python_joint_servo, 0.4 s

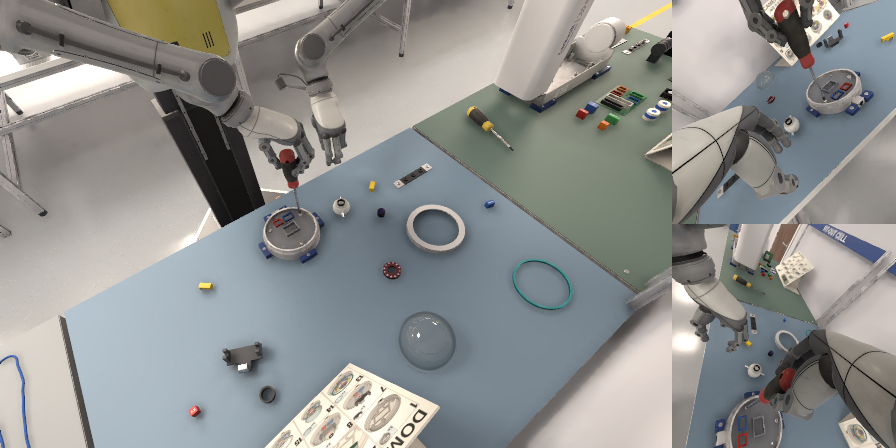R joints 113 42 -111 109 -100 23 -134, 516 46 208, -1 2 -100, 57 82 1, 26, tips 15 28 134, 25 69 135, 6 71 135, -11 65 132. L joints 85 67 -104 141 -148 65 -79, 432 192 93, 0 0 -100, -98 20 0, 42, tips 14 -22 134, 26 -80 135, 7 -80 135, -11 -44 71. Torso joints 781. Base. Camera 1014 -154 705, -50 31 -81, 57 82 -4
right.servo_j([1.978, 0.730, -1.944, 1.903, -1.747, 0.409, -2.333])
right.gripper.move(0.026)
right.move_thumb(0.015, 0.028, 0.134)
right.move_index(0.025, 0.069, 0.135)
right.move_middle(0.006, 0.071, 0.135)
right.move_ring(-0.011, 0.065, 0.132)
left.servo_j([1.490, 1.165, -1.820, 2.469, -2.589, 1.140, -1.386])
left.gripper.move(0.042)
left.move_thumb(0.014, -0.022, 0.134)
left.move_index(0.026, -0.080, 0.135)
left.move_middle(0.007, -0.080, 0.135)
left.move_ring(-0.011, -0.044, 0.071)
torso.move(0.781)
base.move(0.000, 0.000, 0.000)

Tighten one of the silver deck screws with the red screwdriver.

right.servo_j([1.972, 0.727, -1.942, 1.903, -1.763, 0.410, -2.321])
right.gripper.move(0.011)
right.move_thumb(0.008, 0.046, 0.129)
right.move_index(0.023, 0.059, 0.132)
right.move_middle(0.006, 0.065, 0.133)
left.move_index(0.026, -0.079, 0.135)
left.move_middle(0.007, -0.079, 0.135)
